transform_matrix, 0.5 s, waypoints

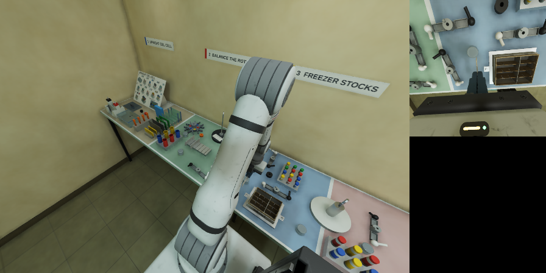R 96 -408 908, 1 0 -100, -100 -3 -1, 0. Base. Camera -23 86 1581, 48 -57 -67, -76 -64 0
matrix: 0.027 -1.000 0.011 0.096 -1.000 -0.027 0.003 -0.408 -0.002 -0.011 -1.000 0.908; gripper: 0.000
base: 0.000 0.000 0.000

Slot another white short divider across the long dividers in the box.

matrix: 0.021 -1.000 -0.003 -0.012 -1.000 -0.021 0.000 -0.388 0.000 0.003 -1.000 0.885
